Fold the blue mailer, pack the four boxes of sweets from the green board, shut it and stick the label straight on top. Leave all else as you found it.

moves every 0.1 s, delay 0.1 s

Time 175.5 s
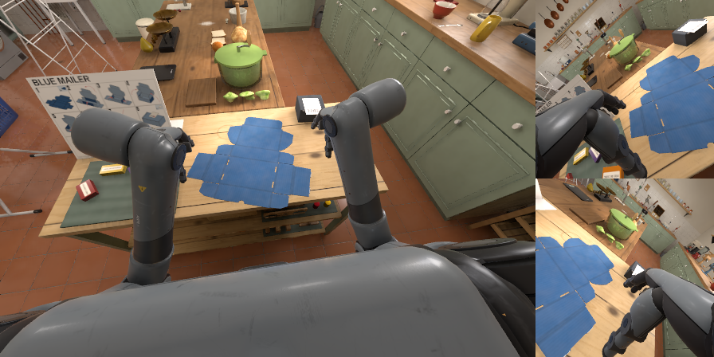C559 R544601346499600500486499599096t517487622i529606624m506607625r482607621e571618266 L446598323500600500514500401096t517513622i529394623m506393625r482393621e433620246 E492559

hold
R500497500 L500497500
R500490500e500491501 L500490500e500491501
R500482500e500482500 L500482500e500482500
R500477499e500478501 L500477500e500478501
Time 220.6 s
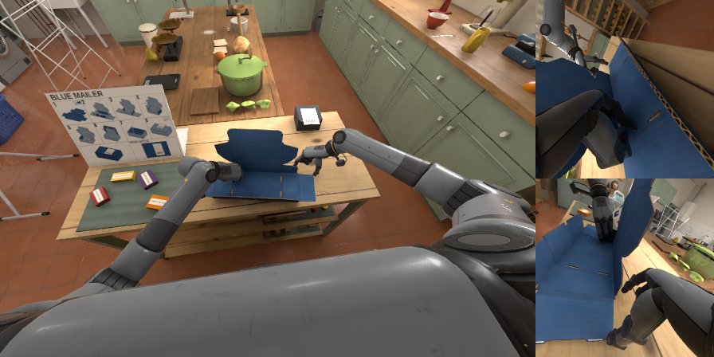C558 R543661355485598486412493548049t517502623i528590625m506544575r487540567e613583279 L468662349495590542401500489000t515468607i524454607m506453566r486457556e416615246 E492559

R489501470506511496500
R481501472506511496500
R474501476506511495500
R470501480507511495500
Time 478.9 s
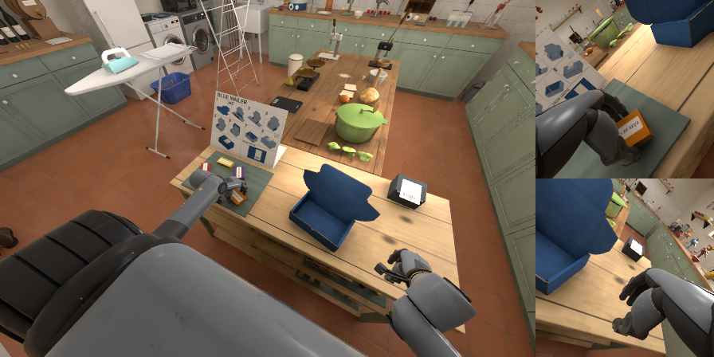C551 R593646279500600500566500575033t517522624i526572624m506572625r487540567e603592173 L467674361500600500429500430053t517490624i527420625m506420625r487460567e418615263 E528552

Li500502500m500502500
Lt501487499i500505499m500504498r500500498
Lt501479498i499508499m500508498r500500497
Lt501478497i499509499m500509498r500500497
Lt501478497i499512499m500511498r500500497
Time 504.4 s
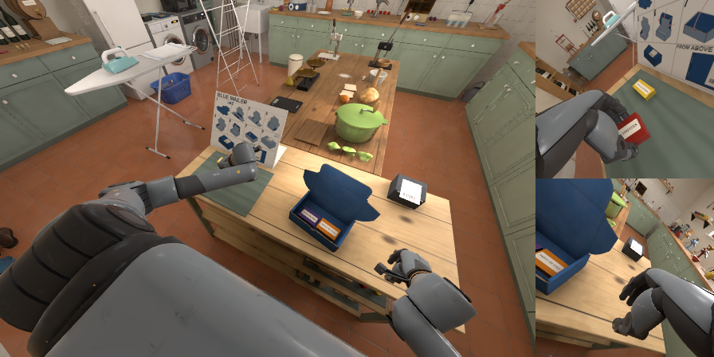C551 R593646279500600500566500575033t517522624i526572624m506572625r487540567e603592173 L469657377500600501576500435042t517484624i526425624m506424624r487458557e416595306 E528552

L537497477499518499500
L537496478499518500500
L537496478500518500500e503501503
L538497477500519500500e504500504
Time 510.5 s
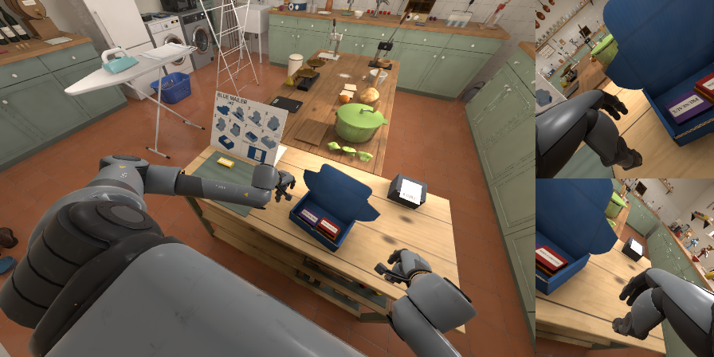C551 R593646279500600500566500575033t517522624i526572624m506572625r487540567e603592173 L513654358500600499442500419071t516497624i528410625m506409625r487460566e415581316 E528552

L459501534500497500500e481478495
L459501533500497500500
L458500534500497500500
L459501534500498500500
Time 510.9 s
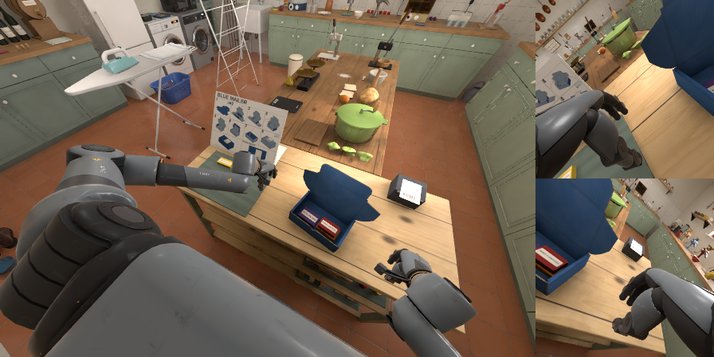C551 R593646279500600500566500575033t517522624i526572624m506572625r487540567e603592173 L495655373500600499445499417071t516497624i528410625m506410625r487460566e408572314 E528552

L459501534501498500500
L459500534501497500500
L459500533500497500500
L459501534500497500500
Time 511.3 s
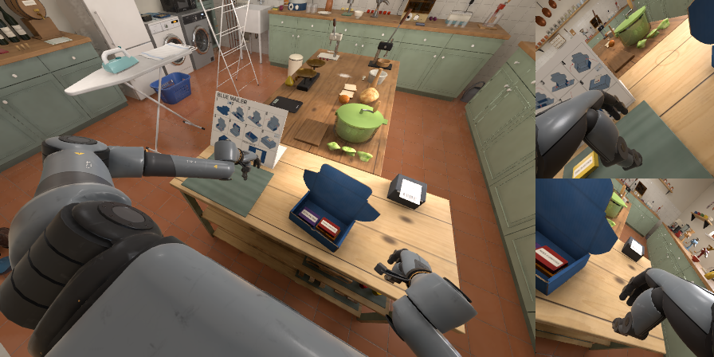C551 R593646279500600500566500575033t517522624i526572624m506572625r487540567e603592173 L479655386500600499448499415071t516497624i528410625m506409625r487460566e405566313 E528552

L459501534e501487504
L459501534500498500500e505488508
L460500534501497500500e506491508
L459500534501497501500
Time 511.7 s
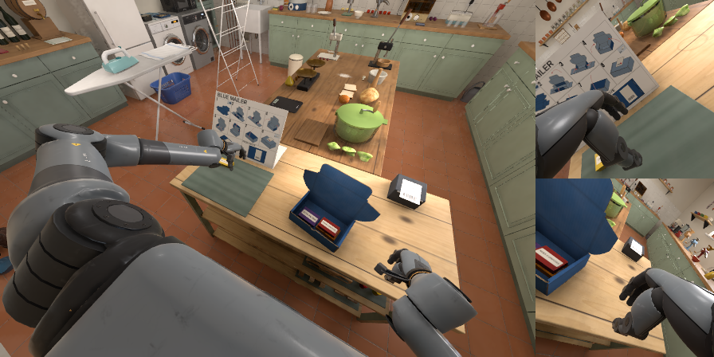C551 R593646279500600500566500575033t517522624i526572624m506572625r487540567e603592173 L461656400501600499451500413071t516497624i528410625m506409625r487460566e407561316 E528552

L459500533500497501500
L460501533500497500500
L468510527
L478519518500498501500
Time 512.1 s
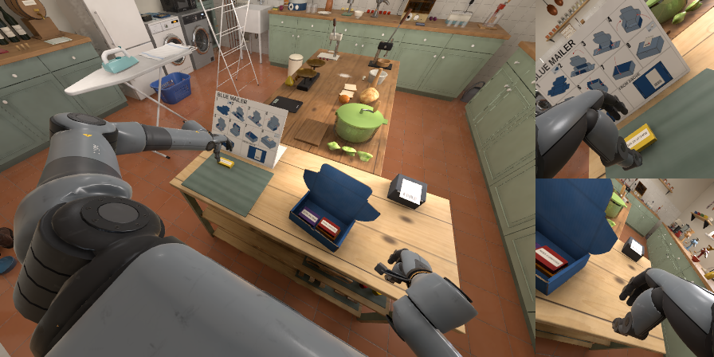C551 R593646279500600500566500575033t517522624i526572624m506572625r487540567e603592173 L444659415501600499454500411071t516497624i528410625m506409625r487460566e413561321 E528552

L488516508500499501500
L495506503
hold
hold
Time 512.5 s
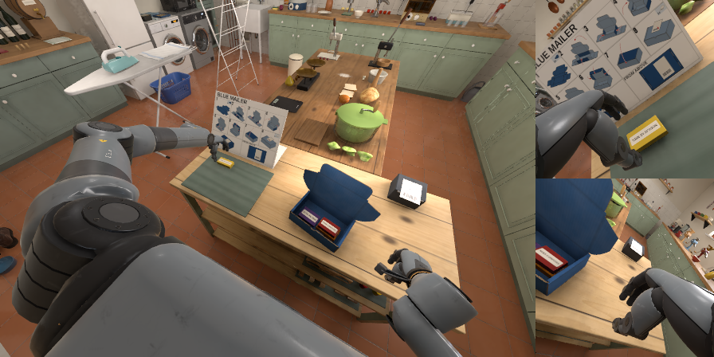C551 R593646279500600500566500575033t517522624i526572624m506572625r487540567e603592173 L442661416500600499454500411071t516497624i528410625m506409625r487460566e416565322 E528552

hold
hold
hold
Le497509496
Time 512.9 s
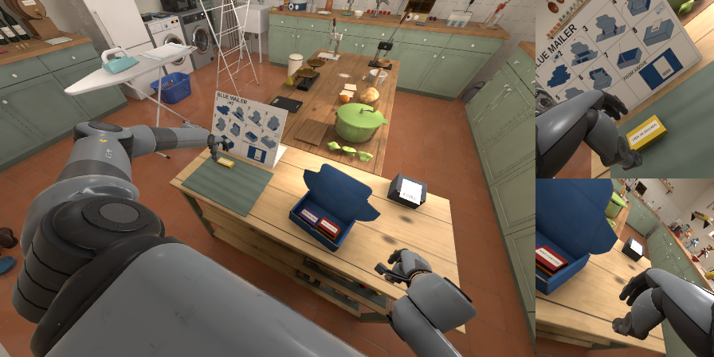C551 R593646279500600500566500575033t517522624i526572624m506572625r487540567e603592173 L442661416500600500454500411071t516497624i528410625m506409625r487460566e416565322 E528552

Le494517491
L500501499e495519490
Le496520490
L500501500e498521490
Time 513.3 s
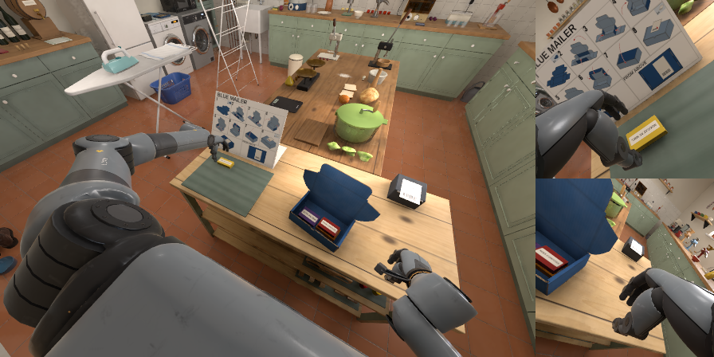C551 R593646279500600500566500575033t517522624i526572624m506572625r487540567e603592173 L442662416500600500454500411071t516497624i528410625m506409625r487460566e414573318 E528552

Le500521491
L500500499e501522490
Le503523490
Le506524491
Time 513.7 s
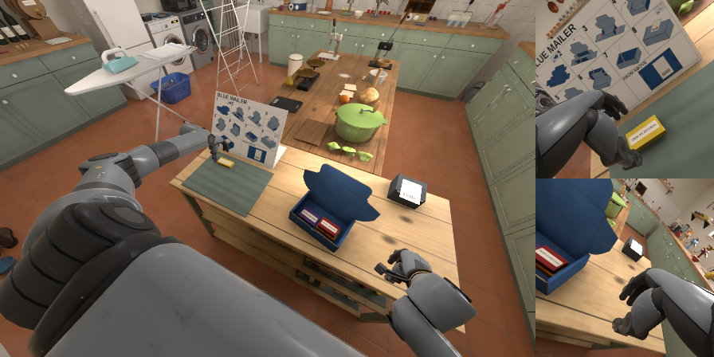C551 R593646279500600500566500575033t517522624i526572624m506572625r487540567e603592173 L442662416500600500454500411071t516497624i528410625m506409625r487460566e414583313 E528552

L500501500e509523492
Le512524492
Le514523493
L500501499e516522494
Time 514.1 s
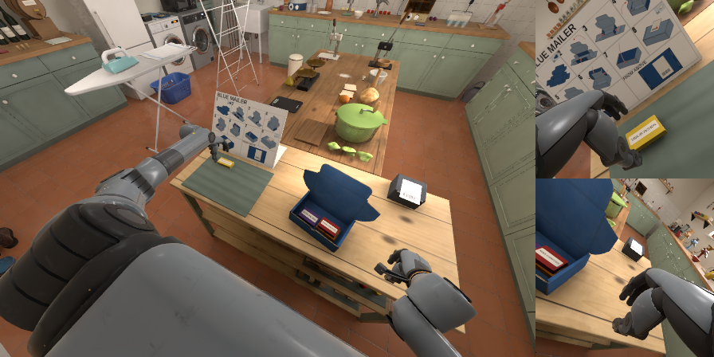C551 R593646279500600500566500575033t517522624i526572624m506572625r487540567e603592173 L442662416500600500454500411071t516497624i528410625m506409625r487460566e419593310 E528552

Le519521495
Le521519496
L501501500499500500500e523517498
Le525515500
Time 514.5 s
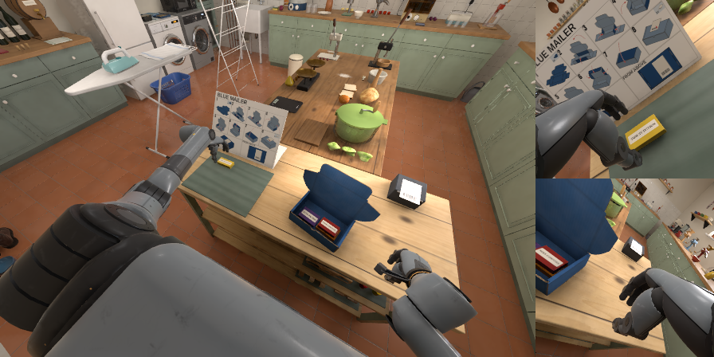C551 R593646279500600500566500575033t517522624i526572624m506572625r487540567e603592173 L442662416501600500454500411071t516497624i528410625m506409625r487460566e428601308 E528552

L501500500e526512500
L500500499e517507500
hold
hold
